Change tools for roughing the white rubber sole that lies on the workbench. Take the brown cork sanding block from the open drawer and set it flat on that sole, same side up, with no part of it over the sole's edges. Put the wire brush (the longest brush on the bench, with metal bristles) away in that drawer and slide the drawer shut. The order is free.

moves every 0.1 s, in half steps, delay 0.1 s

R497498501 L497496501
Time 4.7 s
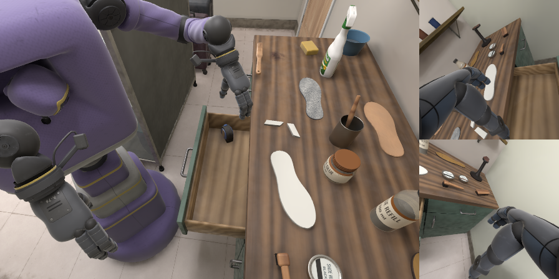C553 R444607284500600500561500420083t517489604i526592607m507592607e364550263 L515615373500600499440501580083t517511604i526408607m507408607e474600455

R497504501 L497504501
R496518499e503518497 L497518501e500524494
R496536499e504536495 L496536499e499546491
R498548499e505548493 L496546499e499554491
R498546499e507548492 L498546499e496552494
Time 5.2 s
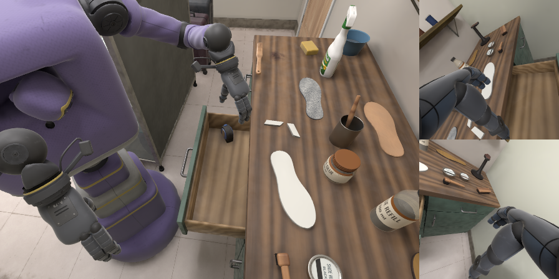C553 R444613284500600500561501420083t517489604i526592607m507592607e365554263 L515621373500600499440501580083t517511604i526408607m507408607e473605455

R497542503e505544491 L497542501e498550495
R495530502e505536491 L497530503e503546492
Re502520494 Le505530493
hold
hold
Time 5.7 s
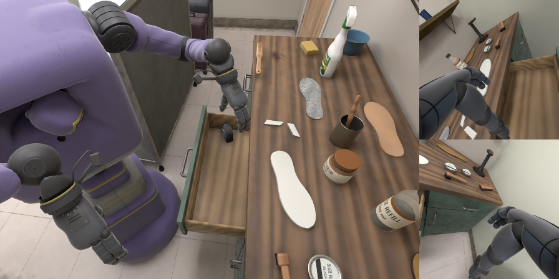C553 R444622284500600500561501420083t517489604i526592607m507592607e366564261 L515630373500600499440501580083t517511604i526408607m507408607e473618453

hold
hold
R511510510503492499500t500503501i500497500m500497500 L507498526500494500500t500497501i500503500m500503500
R526518522507484498500t500508501i500495500m500495500 L517494557501488498500t500489501i500512500m500512500
R538528535510476497500t500509502i500494501m500497500 L527494584501484498500t500489501i500512500m500512500
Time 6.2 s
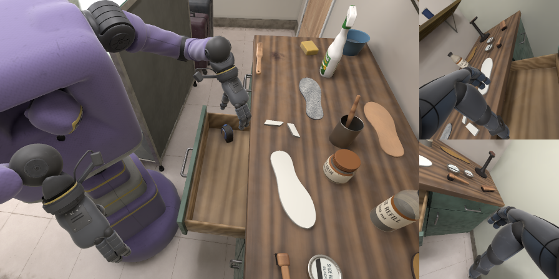C553 R445622285500600501562501422083t517490604i526591607m507591607e367564261 L515629375500600499439501579083t517510604i526409607m507409607e471618454

R546534543511470498500t500502500i500496500m500496500 L532494599501482498500t500487500i500512500m500512500
R549540546512466496500t500505500i500495500m500495500 L533494606500480500500t500489500i500511500m500511500
R549544548512466496500 L535494607501480498500i500506500m500503500
R549546548512466496500t500504500i500495500m500495500 L535494607503480499500t500496500i500504500m500504500
R549546548512466496500t500505501i500496500m500498500 L535496607503478499500t500489499i500506499m500503499
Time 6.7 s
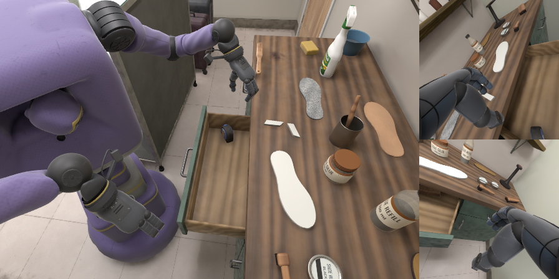C553 R459633298500599513583507445068t517500606i526583607m507583607e373572265 L525628403502600499425502566051t517492606i526426607m507426607e459621460

R548550550513466494500t500518500i500487500m500493500 L535496607501478498500t501480497i500513498m500507499
R544554554512468491500t500505500i500497500m500499500 L535496607501480498500t500496500i500504500m500502500
R542558560510468489500t500511500i500491500m500496500e527568538 L535496607503480499500t500508501i500498501m500498501
R539560561511470487500t500490499i500503500m500503500e518590543 L535498607503480499500
R532564559509474486500e510602548 L535498607501478498500i500497500m500497500
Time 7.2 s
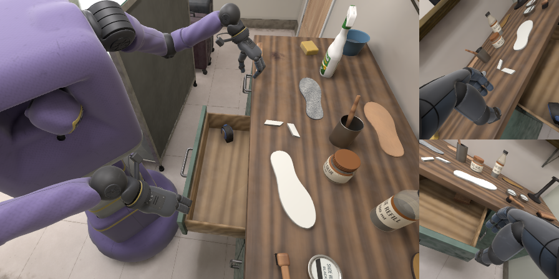C553 R472648313501597523596506473049t517511606i526576607m507576607e382586273 L535628432502600500414501550041t517486606i526430607m507430607e453620463

R524564551507480488500e505590549 L533498606501478498500
R514552537505488491500e504568542 L533498606503480499500
R507536522504494495500e499546532 L535500607503480499500
R500518511e499526519 L535502607503478497500
R497504503t500499500 L534504604501478496500
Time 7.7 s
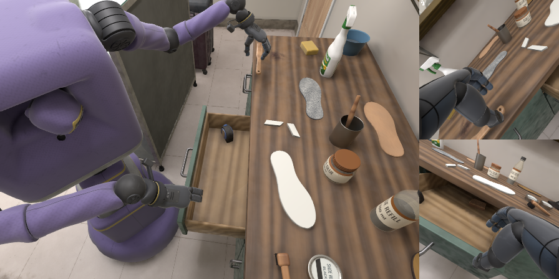C553 R477662323504595530599500486063t517501605i526580607m507580607e383606284 L545629461502600501406502533048t517492606i526428606m507428606e455615466

L531510601501480498500
L528514591503482499500
L520520567503488499500
L511522540503492499500
L504514518
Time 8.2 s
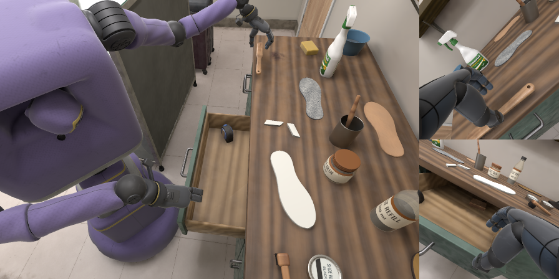C553 R477662324505595530599499486064t517500605i526580607m507580607e382608285 L552633483503600502402502519048t517492606i526428606m507428606e462610467

hold
hold
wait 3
R496496500 L496494500
hold
R496496500 L496494500
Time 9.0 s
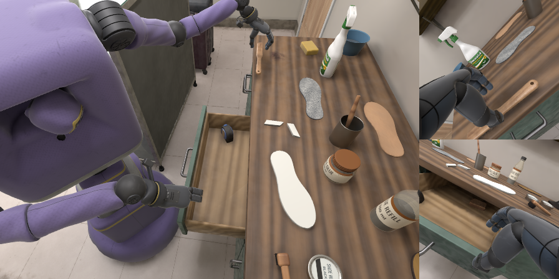C553 R477662324505595530599499486064t517500605i526580607m507580607e382608285 L553635486503600503401502517048t517492606i526428606m507428606e462609466

L496496499
hold
R497500501t500506500i500496500m500496500 L497500501t500496500i500505500m500505500
R498518506497500501500 L500516500
R498542510493500502500t500506500i500495500m500495500 L503534499498500499500i500505500m500505500
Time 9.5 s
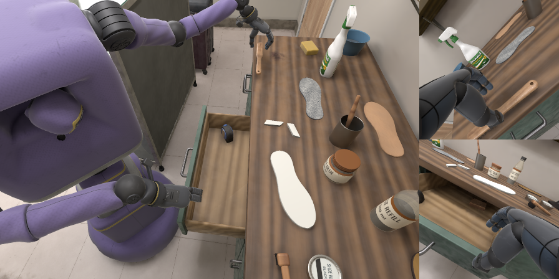C553 R476662324505595529599499486064t517500605i526580607m507580607e382608285 L552635485503600503401502517048t517492606i526428606m507428606e462609466

R499558515493498502500t500501500i500499500m500500499 L503548499t500500499i500501500m500501500
R498564516493498502500t500508500i500495499m500497499 L503554497t500493499i500505499m500502500
R498560516493500502500t500501500i500498500m500498500e507532545 L503550497500500500500t500497500i500501500m500501500
R497552514493500502500t500509500i500494500m500497500e502536546 L504542500t500492499i500506499m500503499
R497540509494500500500t500498500i500499500m500499500 L503532499t500501500i500499500m500499500
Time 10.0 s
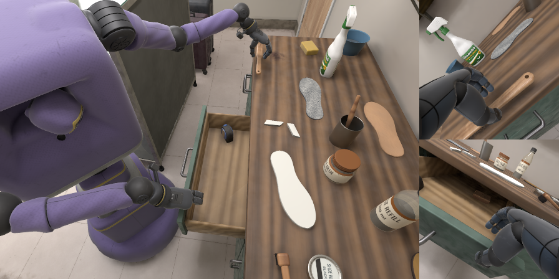C553 R477677327503597524599501487049t517509606i526573606m507573606e384614293 L554648485503600502401502517035t517485605i526434606m507434606e463613464

R497526508496500500500 L500520500i500499500m500499500
R499512504i500501500m500501500 L496508499
hold
L497498501
hold
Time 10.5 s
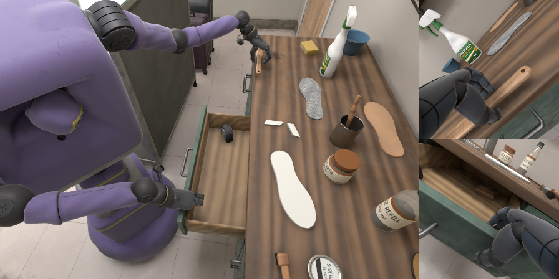C553 R477684328502598521599501487049t517508606i526573606m507573606e385617299 L555654485503600502402502517036t517485605i526434606m507434606e464615462

hold
Rt500505500i500495500m500495500 Lt500495500i500504500m500504500
hold
Rt500505500i500495500m500495500 Li500504500m500504500
Rt500505500i500495500m500495500 Lt500496500i500504500m500504500
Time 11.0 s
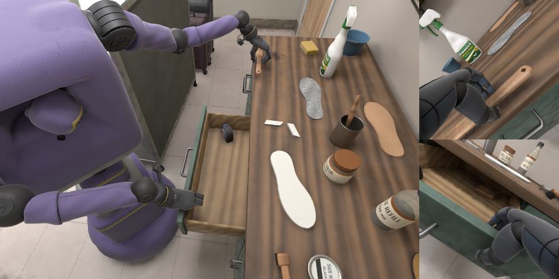C553 R477684328502598521599501487043t517510606i526569606m507569606e385617299 L555654485503600502401502517030t517482605i526437606m507437606e464614462

Ri500495500m500495500 Li500504500m500504500
Rt500504500i500495500m500495500 Lt500497500i500504500m500504500
Rt500504500i500495500m500495500 Lt500497500i500504500m500504500
Rt500504500i500495500m500495500 Lt500496500i500504500m500504500
Rt500504500i500495500m500495500 Li500504500m500504500
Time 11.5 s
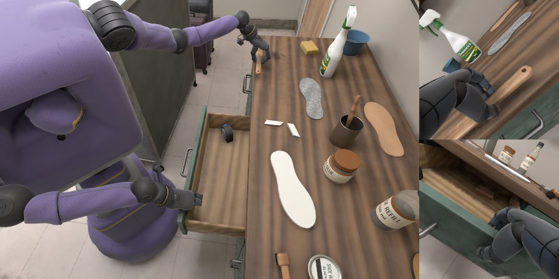C553 R477684328502598521599501487029t517517606i526562606m507562606e385617299 L555654485503600502401502517019t517478605i526443606m507443606e464614462

Rt500499500i500495500m500495500 Lt500501500i500499500m500504500
Ri500495500m500495500 Lt500496499i500502499m500501500
Rt500506499i500497499m500499499 Lt501484495i500510496m500505498
R496498500t501519496i500490496m500495498 Lt503473489i500517492m500509496
Rt503530490i500483492m500491496 Lt503470487i500520490m500511496
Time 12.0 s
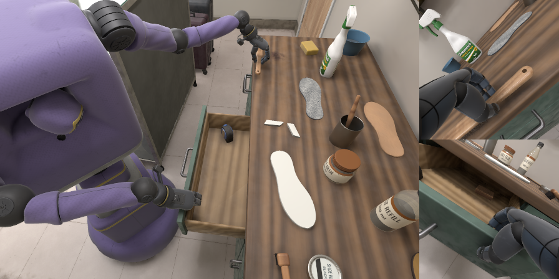C553 R477684328502598521599501487025t517516606i526557607m507557607e385617299 L555654485503600502401502517016t517476605i526445606m507445606e464614462

Rt503532489i500480491m500489496
Rt503532488i500479490m500488496 Lt503472488i500520490m500511496
hold
L498498499
hold
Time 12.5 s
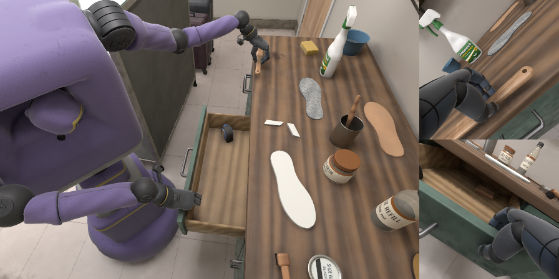C553 R477684328502598521599501487022t517520605i526557606m507557606e385617299 L555654485503600502401502517014t517475605i526446606m507446606e464614462

L496496499
R489498502 L491484490
R475498504 L483470477
R457498508 L471466451
R441500510 L459470427503500499500
R429500512 L447478412503502499500
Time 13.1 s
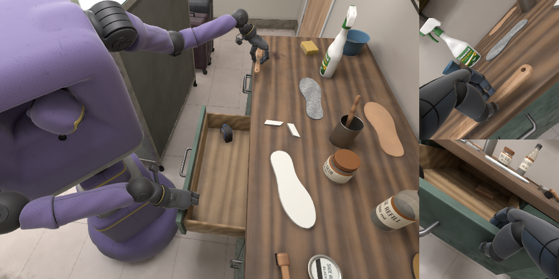C553 R473684329503598520599500487022t517525605i526563608m507563608e382618295 L551650477503600503401502517013t517474605i526446606m507446606e459617463

R428500512 L445484405
R429500512 L447492402503502499500
R434500512 L449496402
R436500511 L449498402
R441500510 L449498402503502499500
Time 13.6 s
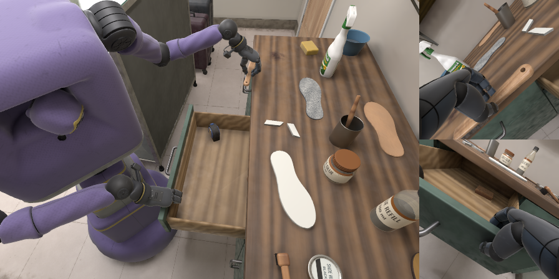C553 R459684331504598520599499487022t517526605i526563608m507563608e371623287 L538648451504600505402503518013t516474605i526446606m507446606e445627460

R445500510 L448500404t506472487
R450502509 L446500403503502499500
R455502507 L448502404
R457500508 L449504402502502501500
R459500508e474510495 L448508404502502501500
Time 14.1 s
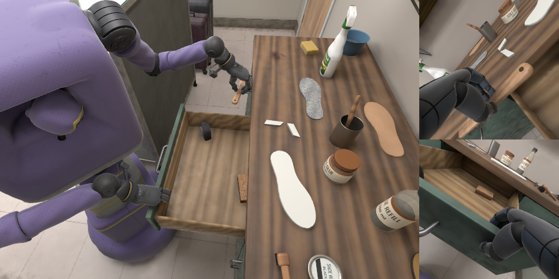C553 R449684332504598520599499487022t517526605i526563608m507563608e363625283 L526649425504600507402503519012t515474605i526446606m507446606e437634453

R459500506 L448512404503502499500
R461500507 L447516406
R464502506 L446522408502500501500
R464502506 L446528410
R464502506 L446534414500502500500e486518469
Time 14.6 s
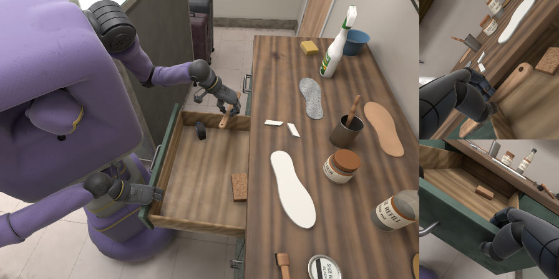C553 R443684333504598520599499487022t517526605i526563608m507563608e358627282 L513654399504599509402502520012t515474605i526446606m507446606e433640443

L445544418497502501500e487508484
L447552423t507472488e489506490
L448558428497500501500e493504491
R484500503 L448562432496500500500e501502498
L448568438495502502500e496504494
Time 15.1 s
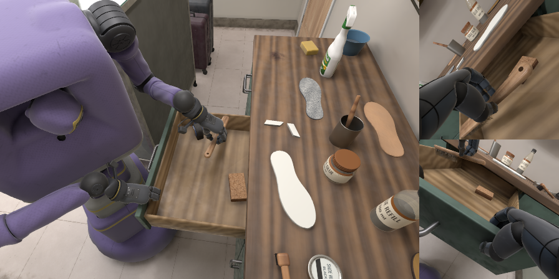C553 R441684333504598520599499487022t517526605i526563608m507563608e356628282 L500668378503600507402502520012t516474605i526446606m507446606e429643438

L450574443495502502500e499504491
L455576449495500502500e499506487
L462574458496500500500e512504491
L474562473e513502494
L485544488498500499500t508472487e507502494
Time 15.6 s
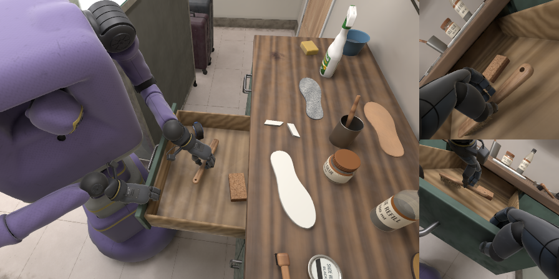C553 R441684333504598520599499487022t517526605i526563608m507563608e356628282 L489689363502600503402501521012t516474605i526446606m507446606e429644436

L491522495
Lt508472487i500520490m500511496
L497498501t501485493i500513494
Lt498510506i500497504m500497504
Lt498507505i500499503m500499503
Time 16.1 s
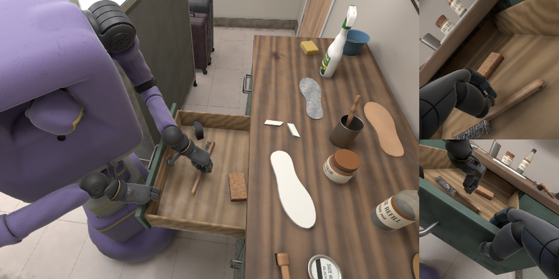C553 R441684333504598520599499487022t517526605i526563608m507563608e356628282 L488694362502600502402502520000t518460600i526454603m507454603e430644435

Lt499504504i500500502m500500502
R497498501500500500500 Lt500499502i500503501m500503501
Lt501490497i500506497m500503499
R496496500 Lt503478490i500514493m500508497
Lt504470482i500520487m500511494
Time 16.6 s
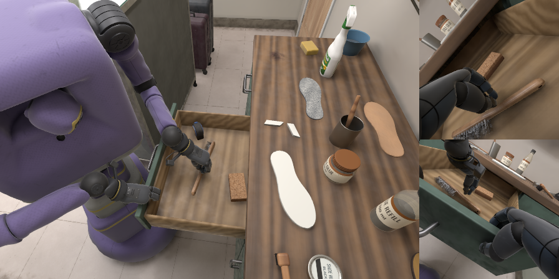C553 R442684333504598520599498486022t517525605i526562608m507562608e356628282 L488694362502600502402502520000t517465606i526455606m507455606e430644435

Lt504473484i500519488
hold
L508492496498498499500t502484491i500510494m500502499
L522484491493494502500t499512503i500485504m500480505
L533480486489492502500t498544502i500460504m500461504
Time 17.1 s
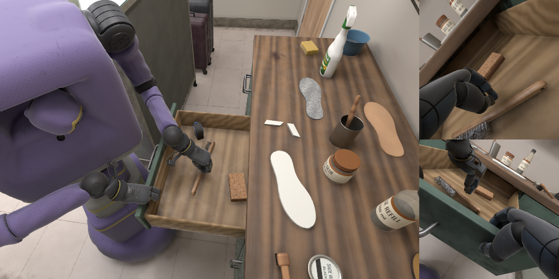C553 R442684333504598520599499486022t517524605i526562607m507562607e356628282 L489693362502600501402502519000t517460604i526456606m507456606e430645435

L538482484487490500500t497551500i500455502m500457502
L540484485487490500500t500542497i500468499
L540486483485490501500i500482497m500482497
L542490484485490501500t502508498i500492498m500492498
L540496483485488501500m500496498
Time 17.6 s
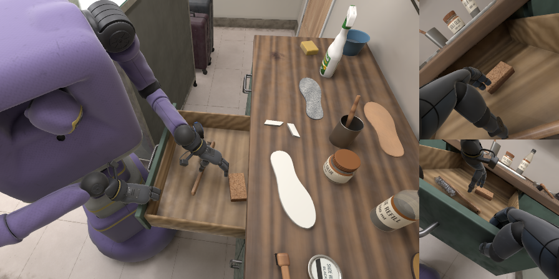C553 R442684333504598520599499486022t517524605i526561607m507561607e356628282 L501689357501599489401502510083t516511604i526409608m507409608e435646430

L540498485485488501500t501500500i500499499m500499499
L540500485485490501500i500501499m500501499
L542502485487490501500
L542502485487490501500
L539504487487492501500
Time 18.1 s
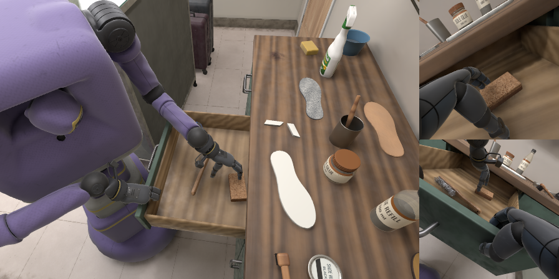C553 R442684333504598520599499486022t517524605i526561607m507561607e356628282 L512690353501597476400501500083t517511604i526408606m507408606e439647424

L534504489489492500500e523500485
L522502493492494499500
hold
L500496500
hold
hold
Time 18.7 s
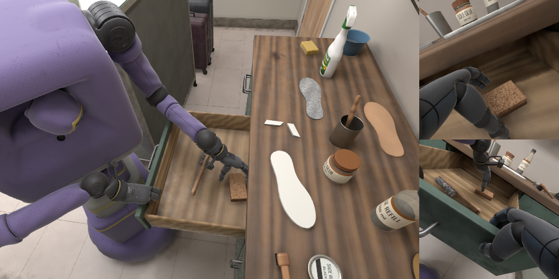C553 R442684333504598520599499486022t517524605i526561607m507561607e356628282 L519691350502595469400501495083t517511604i526408606m507408606e443648421

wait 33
Rt504528488m500485495
hold
hold
hold
hold
hold
hold
hold
L510508491t500497501i500503500m500503500
L519520483
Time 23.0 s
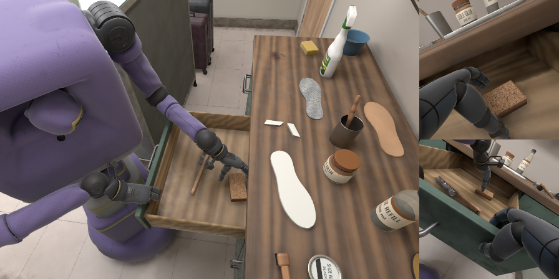C553 R442684333504598520599499487022t517524605i526561607m507561607e356628282 L519692350502595469400501495083t517511604i526408606m507408606e444648421

L516528487502500501500t500497501
L507534494
L501532498
L498522499
L497510501
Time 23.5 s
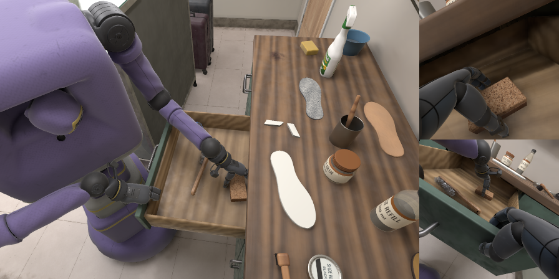C553 R442684333504598520599499487022t517524605i526561607m507561607e356628282 L523700348502595470400500495082t517508605i526411606m507411606e446648416

hold
L497496501
hold
Lt500493501i500506500m500506500
hold
Lt500494500
Lt500496500i500505500m500505500
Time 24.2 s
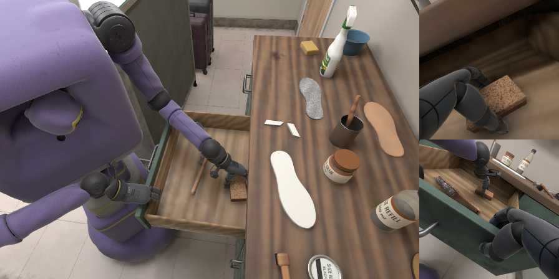C553 R442684333504598520599499487022t517524605i526561607m507561607e356628282 L522701348502595470400500495073t517503606i526415606m507415606e446648416

Lt500496500i500505500m500505500
Lt500495500i500505500m500505500
Lt500495500i500505500m500505500
Lt500496500i500505500m500505500
Lt500499500i500501500m500501500
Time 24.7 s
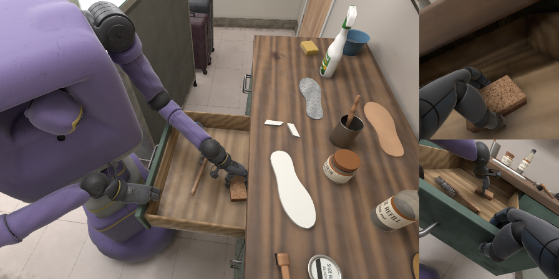C553 R442684333504598520599499487022t517524605i526561607m507561607e356628282 L522701348502595470400500495059t517497606i526422606m507422606e446648416

Lt500488500i500508500m500504500
Lt501475498i500516498m500508500
Lt502466495i500522496m500512499
Li500522496
Lt502467494i500524495m500514498
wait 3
L487478500
L473458499498500499500
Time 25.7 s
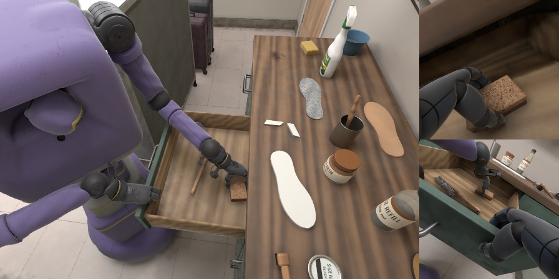C553 R442684333504598520599499487022t517524605i526561607m507561607e356628282 L522701348502595470400500495056t517495606i526423606m507423606e446648416

L455438496498498499500e474502518
L443424492499496497500e484498526
L440414484499496497500e487498519
L445408482496496499500e493500508
L455406477496496499500e504500495
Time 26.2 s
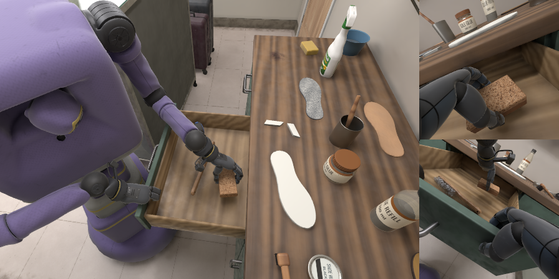C553 R442684333504598520599499487022t517524605i526561607m507561607e356628282 L510683345504595468400502492056t517495606i526423606m507423606e441648421

L473402475499496497500e522500480
L497402473500496500500e538500461
R497496501 L519406471500496500500e548498445
R514496497 L542414466500496500500e548496426
R536496494 L562422465500496500500e556490418
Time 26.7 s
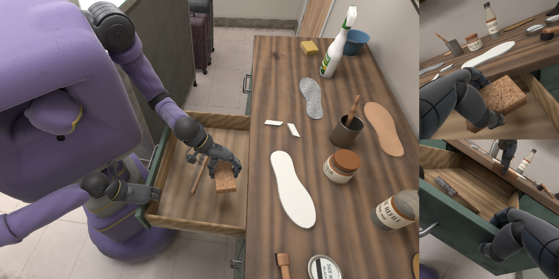C553 R442684333504598520599499487022t517524605i526561607m507561607e356628282 L507660339506594467401502489056t517495606i526423606m507423606e447648414

R559496490t503530487i500479491m500489496 L580440463499496502500e566480424
R577496488t503534488i500481491m500490496 L592456464501496503500e572470433
R584496486 L600472464502496501500e568464442
R581496487 L600484466502496501500e562462448
R579496487 L599494468500496500500e558460451
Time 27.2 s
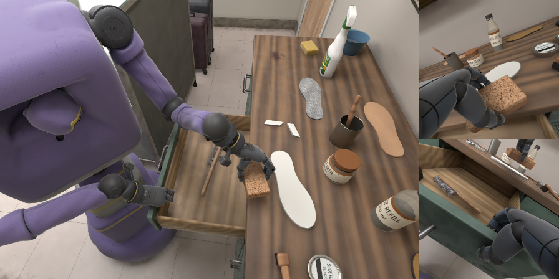C553 R454684331502598521599501487022t517515606i526552605m507552605e367624286 L529646329506595468401501485056t517495606i526423606m507423606e464642396

R579496487499500497500 L599502468500496500500e553456454
R579496487 L596512469502496501500
R577494488 L586518474502496501500
R566494488 L562522482
R554494492 L538522490501498498500
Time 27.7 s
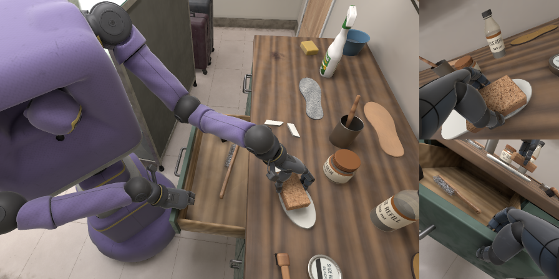C553 R473684329500598521599502487022t517514606i526552605m507552605e382618295 L556648321506595470402500481056t517495606i526423606m507423606e478630383

R534494495 L515514495
L503502499
L497498501498500499500
R509494499
hold
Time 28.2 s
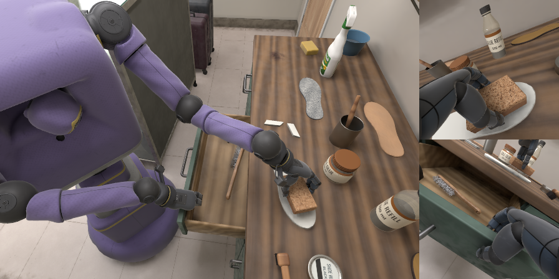C553 R478684328501598521599502487022t517514606i526552605m507552605e387616301 L559651320506595470402501481056t517495606i526423606m507423606e480627381

L500496500
hold
L500498500
L501502496
L502504494
L502504494
L502506494
